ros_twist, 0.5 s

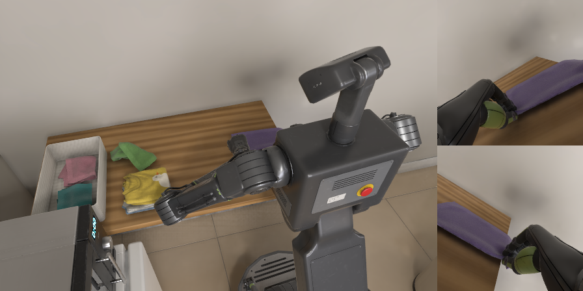R 393 -92 925, 42 12 -90, 91 -7 41, 0, tips 16 39 125, 22 53 126, 3 51 126, -13 47 122, -28 49 109. L 410 110 925, 40 -18 -90, -91 6 -42, 0, tips 15 -38 125, 19 -53 126, 4 -53 126, -12 -47 122, -27 -49 110. Base. Camera -444 442 1863, 68 -19 -71, -29 -95 -3

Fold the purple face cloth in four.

right_twist: {linear: {x: -0.012, y: 0.001, z: 0.005}, angular: {x: 0.01, y: 0.11, z: 0.00}}
right_gripper: {position: 0.050}
right_thumb: {thumb_x: -0.004, thumb_y: -0.101, thumb_z: 0.018}
right_index: {index_x: 0.001, index_y: 0.074, index_z: 0.009}
right_middle: {middle_x: -0.002, middle_y: 0.072, middle_z: 0.007}
right_ring: {ring_x: -0.001, ring_y: 0.066, ring_z: 0.000}
right_little: {little_x: -0.001, little_y: 0.061, little_z: 0.001}
left_twist: {linear: {x: -0.013, y: 0.001, z: 0.007}, angular: {x: 0.01, y: 0.10, z: 0.00}}
left_gripper: {position: 0.049}
left_thumb: {thumb_x: -0.005, thumb_y: 0.102, thumb_z: 0.017}
left_index: {index_x: 0.003, index_y: -0.083, index_z: 0.009}
left_middle: {middle_x: -0.001, middle_y: -0.059, middle_z: 0.006}
left_ring: {ring_x: -0.001, ring_y: -0.062, ring_z: 0.001}
left_little: {little_x: -0.002, little_y: -0.063, little_z: -0.001}
cmd_vel: {linear: {x: 0.000, y: 0.000}, angular: {z: 0.000}}
